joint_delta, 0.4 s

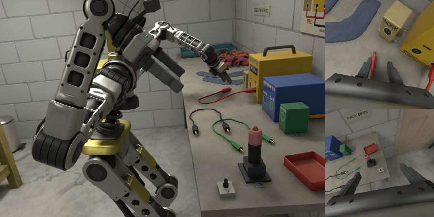R joints -34 77 102 126 -78 110 25, 273 -420 332, 71 0 -71, 0 -100 0, 110. L joints -41 114 27 114 -116 56 81, 484 405 72, 50 25 -83, 46 -89 1, 43. Torso joints 353. Base. Camera 308 -963 480, -13 92 -37, 99 10 -10

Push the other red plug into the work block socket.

L474502492487485509552500 B500500500
